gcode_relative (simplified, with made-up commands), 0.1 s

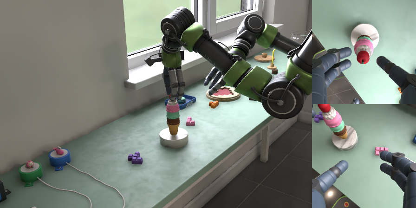R 534 142 162, 47 40 -79, 64 -77 0, 53, tips 0 -36 145, 12 34 146, -12 35 147. L 589 281 173, -3 1 -100, 86 -50 -3, 42, tips 0 30 146, 12 -29 147, -12 -29 147. Camera -95 1102 573, 63 -68 -38, -75 -66 -5

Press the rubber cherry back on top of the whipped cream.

T1 G91 G1 X0.0 Y0.0 Z0.0 A0.0 B0.0 C0.0 S53.4
T2 G91 G1 X-1.5 Y1.8 Z13.8 A0.4 B-0.1 C0.0 S63.7
